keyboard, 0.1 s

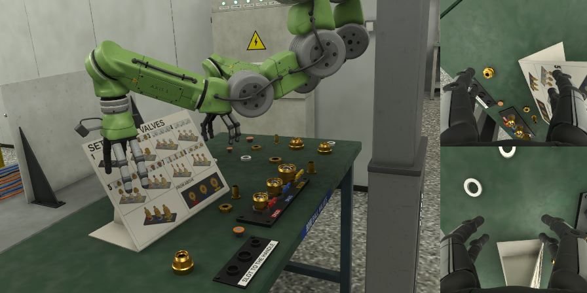R -27 398 1416, 1 100 0, 79 -1 -61, 97, tips 19 -58 146, 18 56 147, -18 55 146, -18 -55 146. L -240 317 873, 0 100 0, -51 0 86, 126, tips 18 74 147, 18 -74 147, -18 -74 147, -18 74 147. Base. Camera 532, -2 29 96, 100 8 0

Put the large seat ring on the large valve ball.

R> a5 f3 w14 e1 x15 thumb 0 2 0 index 0 -4 0 middle 0 -3 -3 ring 0 5 -2
